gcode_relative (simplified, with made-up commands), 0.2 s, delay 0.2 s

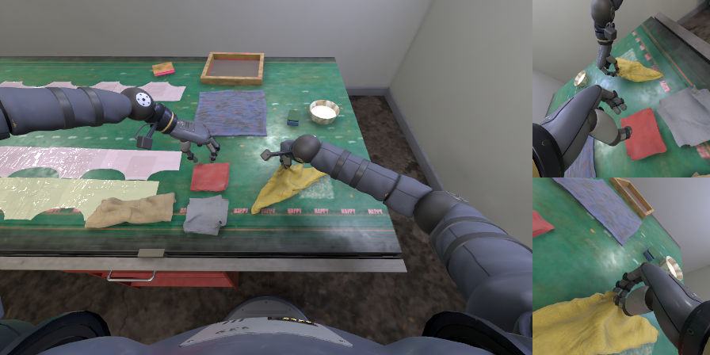R 600 -70 895, 1 0 -100, 99 17 1, 0, tips 16 40 123, 25 55 125, 6 54 125, -11 43 56, -22 42 51. L 549 192 993, 0 0 -100, -17 98 0, 32, tips 15 -23 124, 24 -70 125, 6 -70 125, -10 -40 66, -21 -39 60. Base. Head 0 55. Camera 122 0 1499, 57 0 -82, 0 -100 0

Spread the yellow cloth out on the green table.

T1 G91 G1 X-0.3 Y-0.3 Z1.7
